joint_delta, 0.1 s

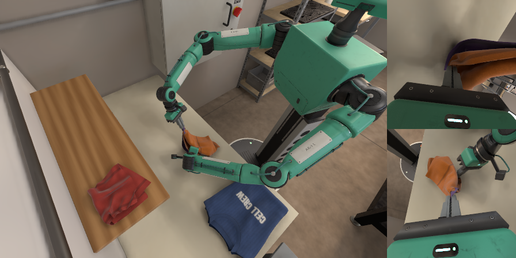R joints 79 25 -96 68 110 -77 -94, 652 -99 973, -28 31 -91, 74 67 0, 3. L joints 57 14 -84 52 108 -66 -12, 610 2 812, -31 -56 -77, -47 -61 64, 2. Torso joints 769. Base. Camera 818 473 1776, -22 -54 -81, -95 31 5

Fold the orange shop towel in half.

R498498501494499499496498 L492483515452518482462499 B500500500
